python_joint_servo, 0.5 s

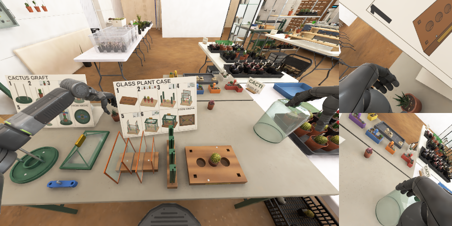R joints 21 73 26 112 77 -100 15, 382 -468 262, 0 0 -100, 100 0 0, 96, tips 15 -12 123, 21 106 124, 4 106 125, -13 107 122, -28 104 102. L joints 73 53 -62 80 74 -61 4, 606 327 96, 0 0 -100, -94 33 0, 49, tips 15 -15 124, 21 -78 125, 4 -79 125, -12 -80 122, -27 -79 110. Torso joints 263. Base. Head -1 40. Camera 109 -2 536, 72 -1 -69, -1 -100 0
right.servo_j([0.360, 1.272, 0.447, 1.961, 1.341, -1.750, 0.254])
right.gripper.move(0.096)
right.move_thumb(0.015, -0.012, 0.123)
right.move_index(0.021, 0.106, 0.124)
right.move_middle(0.004, 0.106, 0.125)
right.move_ring(-0.013, 0.107, 0.122)
right.move_little(-0.028, 0.104, 0.102)
left.servo_j([1.266, 0.932, -1.084, 1.402, 1.283, -1.066, 0.071])
left.gripper.move(0.049)
left.move_thumb(0.015, -0.015, 0.124)
left.move_index(0.021, -0.078, 0.125)
left.move_middle(0.004, -0.079, 0.125)
left.move_ring(-0.012, -0.080, 0.122)
left.move_little(-0.027, -0.079, 0.110)
torso.move(0.263)
base.move(0.000, 0.000, 0.000)
head.move(-0.012, 0.700)

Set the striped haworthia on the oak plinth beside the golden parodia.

right.servo_j([0.361, 1.273, 0.445, 1.961, 1.341, -1.749, 0.254])
left.servo_j([1.194, 0.921, -1.130, 1.370, 1.264, -0.948, 0.063])
left.gripper.move(0.023)
left.move_thumb(0.015, -0.022, 0.124)
left.move_index(0.021, -0.071, 0.125)
left.move_middle(0.004, -0.072, 0.125)
left.move_ring(-0.012, -0.071, 0.122)
left.move_little(-0.028, -0.073, 0.110)
head.move(-0.013, 0.700)
